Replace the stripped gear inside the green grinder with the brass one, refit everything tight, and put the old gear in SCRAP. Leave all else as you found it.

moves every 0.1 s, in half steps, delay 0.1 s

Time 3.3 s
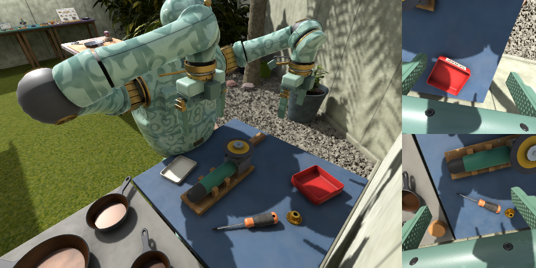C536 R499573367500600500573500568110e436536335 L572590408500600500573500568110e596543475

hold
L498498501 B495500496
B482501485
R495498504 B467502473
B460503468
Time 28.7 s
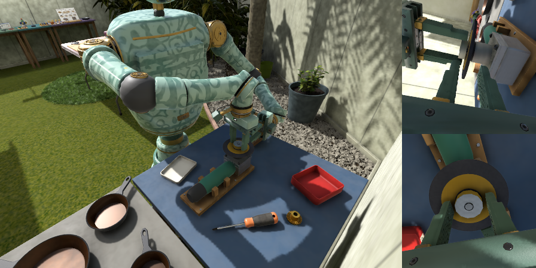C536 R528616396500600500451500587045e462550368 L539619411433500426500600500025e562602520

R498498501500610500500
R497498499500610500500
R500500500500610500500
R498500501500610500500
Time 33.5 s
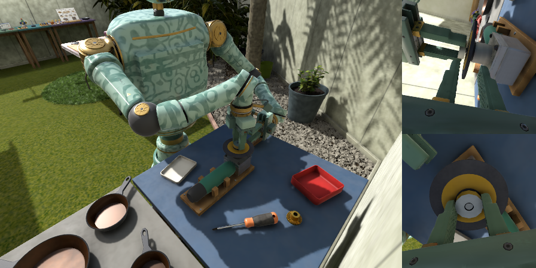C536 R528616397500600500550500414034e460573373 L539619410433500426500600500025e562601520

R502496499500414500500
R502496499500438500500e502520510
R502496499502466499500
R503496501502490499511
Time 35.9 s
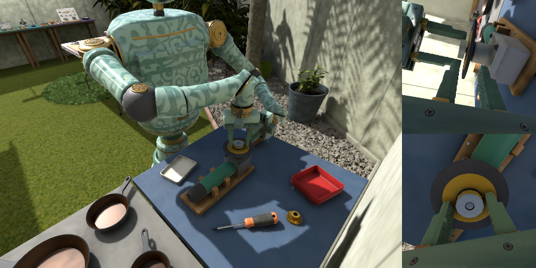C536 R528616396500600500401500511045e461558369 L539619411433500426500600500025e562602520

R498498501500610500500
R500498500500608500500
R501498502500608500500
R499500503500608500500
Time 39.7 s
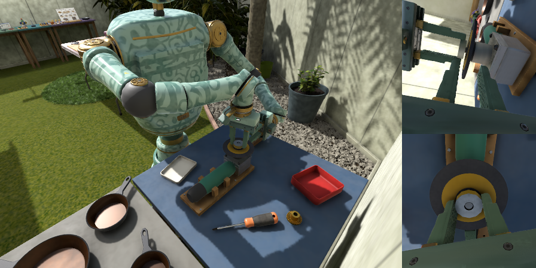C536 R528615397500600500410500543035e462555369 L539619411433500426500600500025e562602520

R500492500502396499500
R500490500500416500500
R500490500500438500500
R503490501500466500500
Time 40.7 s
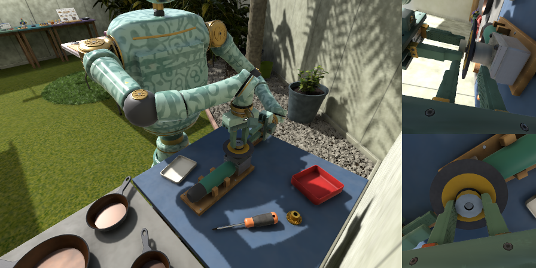C536 R528615397499600500410500455034e461561369 L539619411433500426500600500025e562602520

hold
R503500501499486498500
R503498501499468498500
R502498499500444500500
R502498499500422500500
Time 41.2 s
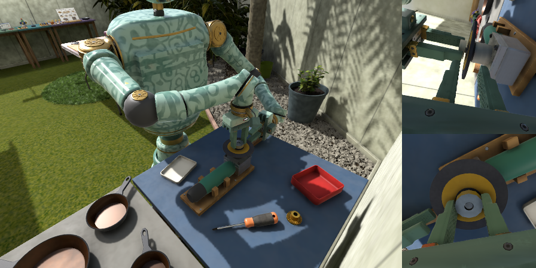C536 R528615397499600500416500445034e461562370 L539619411433500426500600500025e562602520

R502498499499412498500
R501500502499406498500
R501500502500404500500
R503498501500404500500e500528511
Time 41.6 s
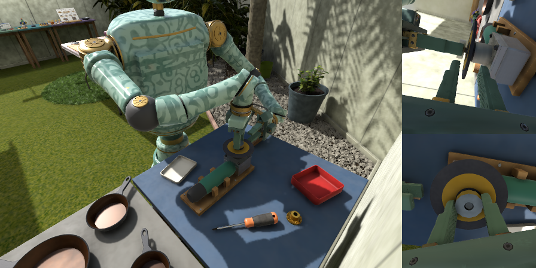C536 R528615396500600500467500406034e461567371 L539619411433500426500600500025e562602520

R503498501500404500500
R503496501499406498500
R502496499499406498500
R502496499500408500500
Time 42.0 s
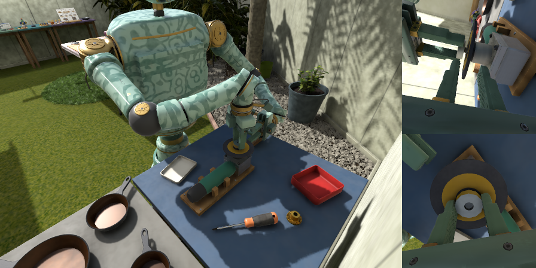C536 R528615396500600500538500408034e461572373 L539619411433500426500600500025e562602520

R500496500500428500500
R503496501500452500500
R501496502500474500500
hold
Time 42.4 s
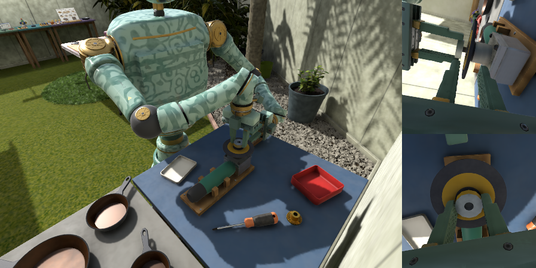C536 R528615396500600500581500442034e461575374 L539619411433500426500600500025e562602520

hold
R500494500
R500488500
R500486500
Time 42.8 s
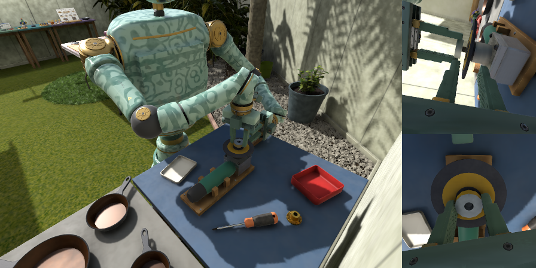C536 R528614396500600500583500445034e461574374 L539619411433500426500600500025e562602520

R499486503
R488492507
R471498515e484506491
R448500528
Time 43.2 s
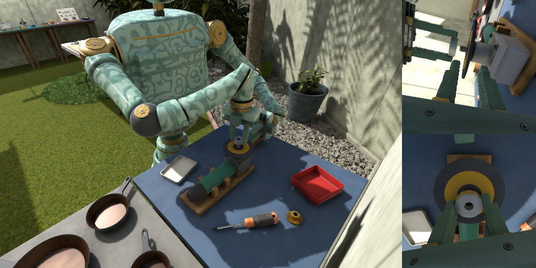C536 R527612397500600500583500445034e460573373 L540619411433500426500600500025e562602520

R427504538
R415514542 L491498493
R410526546 L484498485e490516489
R418542543 L479498478e481524484
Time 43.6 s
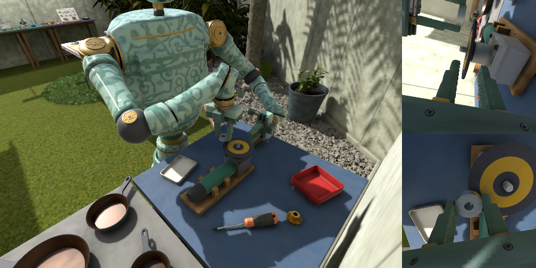C536 R513613404501600499583499444034e452575368 L539619410433500426500600500025e561602519

R432556536 L476498477e479524482
R456566525 L480498480e481518484
R479568512 L487498488e485512488
R491570505 L493500494
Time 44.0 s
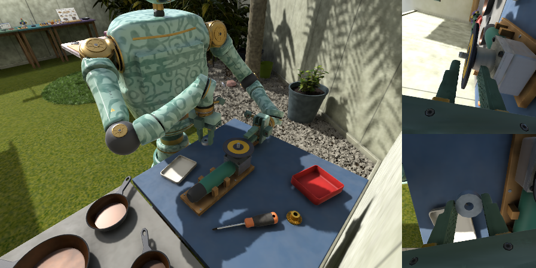C536 R498625412500600500583500444034e443584368 L534619405433500426500600500025e557607516

R496568501 L497500499500500500474
R500562500e473552531
R501550502
R501532502
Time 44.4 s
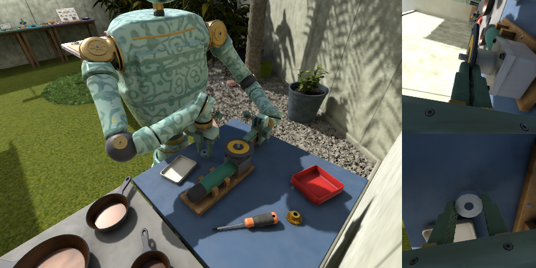C536 R497640412499600500583500444034e437596375 L533619404433500426500600500003e556607515

R500514500
R500504500
hold
hold
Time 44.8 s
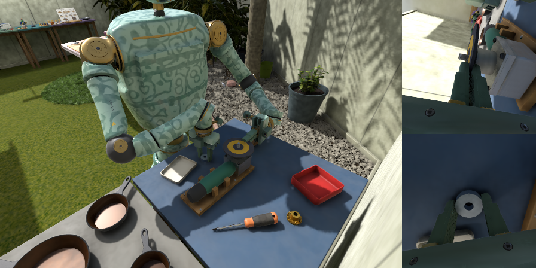C536 R498645412500600499583500444034e435599377 L533619404433500426500600500003e556607515

R498500501
R498502501
hold
hold
R498502501502500499514
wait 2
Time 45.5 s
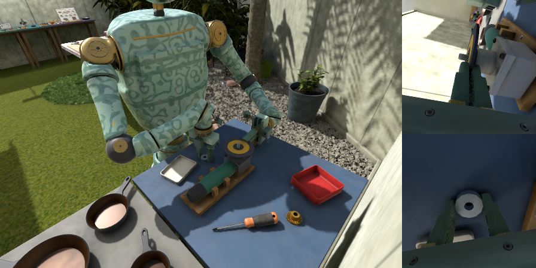C536 R497646412500600500583500444048e435599377 L533619404433500426500600500003e556607515

hold
L500496500
L500490500
L500478500
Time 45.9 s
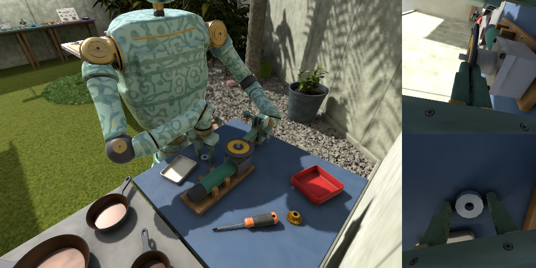C536 R497646412500600500583500444048e434600377 L534619404433500426500600500003e556607515

L501466502
L509464507498498501500
L524472519498494501500
L544486533498490501500e499492537
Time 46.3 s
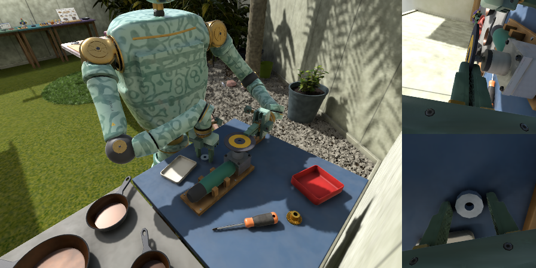C536 R497646412500600500583500444048e434600377 L536612406434500425500600500003e559604518

L562500547498488501500e484498544
R501494502 L573508554498486501500e474504546
R500484500 L578510554500484500500e470506541
R500474500 L578510556500484500500e465512532
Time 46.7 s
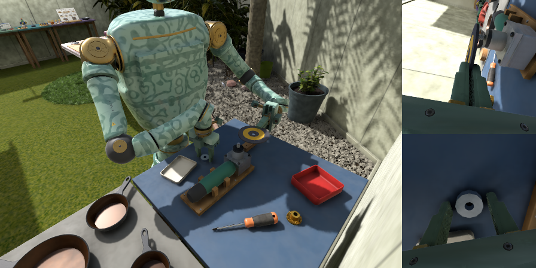C536 R498645413500600500583500445048e435599377 L549613416441500419501600500003e556604526

R500466500 L578510556498484501500e467512525
R502460499500508500503 L578510556499484503500e472508521
R507458495500524500500 L578510556501484502500e475508513
R514460493500548500500 L576514555500484500500e477512506
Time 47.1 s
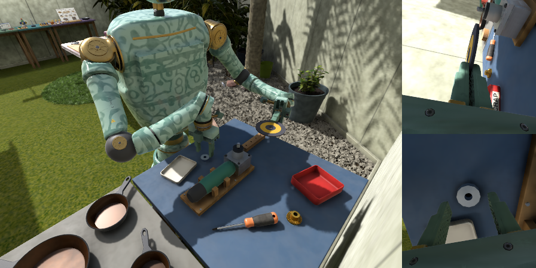C536 R498637412501600500580499440051e437595374 L567615428451500413500600500003e550606532

R525460487500578500500 L573518554500484500500e483512500
R532460484501598502500 L564530547498488501500e488512492
R534458483501608502500 L551546539498492501500e492516477
R532460482500608500500 L538564528500494500500e491522463
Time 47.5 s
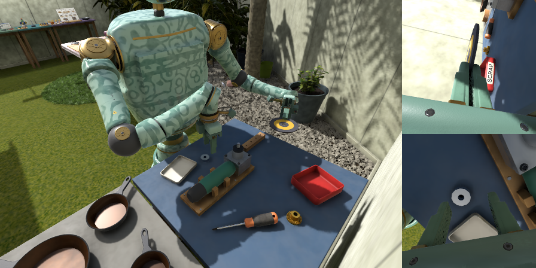C536 R504628409500600500530500405051e444586369 L582620439460500408500600499003e546608533

R532460482500610500500 L525580521e493522453
R534460483500610500500 L513580512e498518449
R536458482500612500500 L507572506e502514448
R534462481500610500500 L503556503e504508460
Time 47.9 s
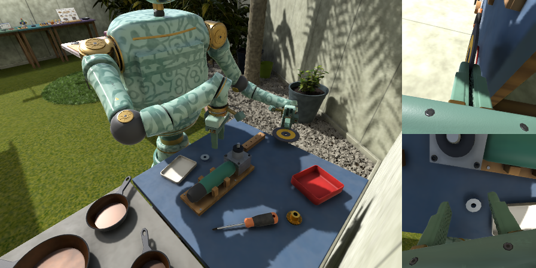C536 R512619405500600500448500414051e450573366 L588637443462500407500600499003e546612523

R532464482500610500500 L500540500e504504471
R532474484498610501500 L498524501e502504476
R534486483498610501500 L500514500e497502482
R534494483500608500500
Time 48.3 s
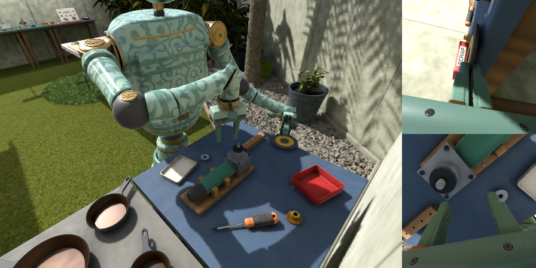C536 R519613401499600500402499482051e456560365 L588645444462500407500600500003e546613516

R534498481499610498500
R530498484499602498500 L498500501
R523498487500582500500
R516502492500558500500 L498498501
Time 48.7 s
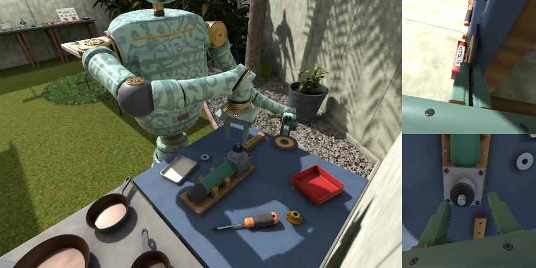C536 R526612398500600500418500558051e460553367 L588646444462500407500600500003e547614514

R509506497500528500500
R501510497500510500500
R498512501
R498510501
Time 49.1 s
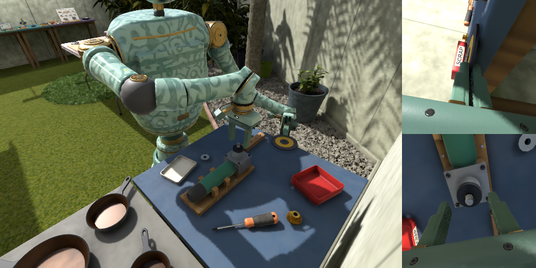C536 R528614396499600501432499573051e462552368 L588646444462500407500600500003e546614514

hold
hold
hold
L500500500
L500502500
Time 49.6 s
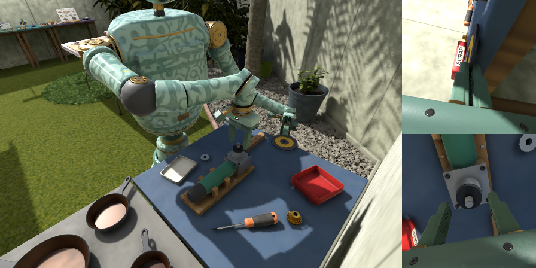C536 R528615396499600500432499573051e462553368 L588646444462500407500600500003e546614514

hold
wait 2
R498502501
R498512501
R498520501
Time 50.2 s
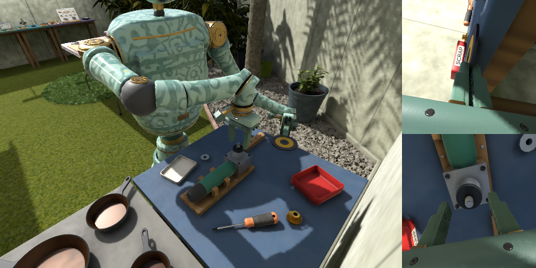C536 R528615396500600500432499573051e462554368 L588646444462500407500600500003e547614514

R499520503
R499518503
hold
hold
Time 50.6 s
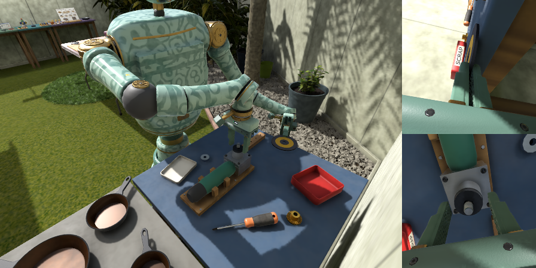C536 R528620397499600500432499573051e462556369 L588646444462500407500600500003e547614514

R500498500499500498460
R500500500499500498460
R498500501500500500460
R498500501500500500490
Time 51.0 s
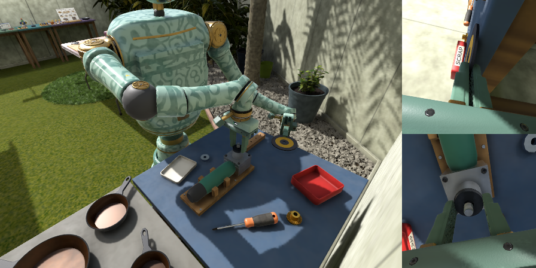C536 R528620397500600500432500573037e462556369 L588646444462500407500600500003e547614514

R500500500500500500490
R500500500500500500490
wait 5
L498500501500500500523
hold
hold
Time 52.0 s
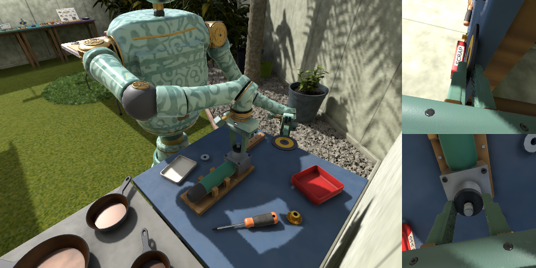C536 R528620397500600500432500573037e462556369 L588646444462500407500600500023e547614514

L500498500
R498498501 L501498502
R498484501 L503498508
R500468500 L506498515
R500462500 L510496526
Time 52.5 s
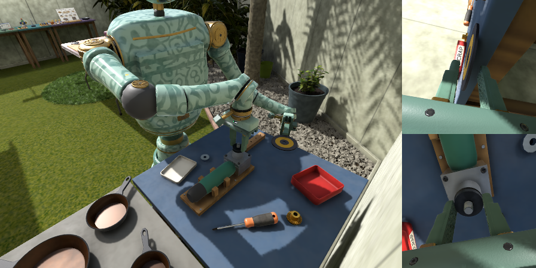C536 R528616397500600500432500573037e462554368 L589646445462500407500600500026e547613515

R499464503 L511492534e503496509
R492476514 L510476528e493502511
R481492530 L506458515502500499500e485502523
R467502555 L494450502515500494500
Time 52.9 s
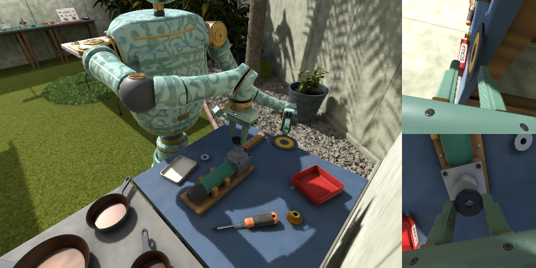C536 R527612399500600500432500573037e461551368 L591642451462500407500600500026e547613517

R456510578 L483446494531500486500
R452530584 L472450489552500479500
R458550575 L467456485565500474500
R472566551 L463456482571502472500
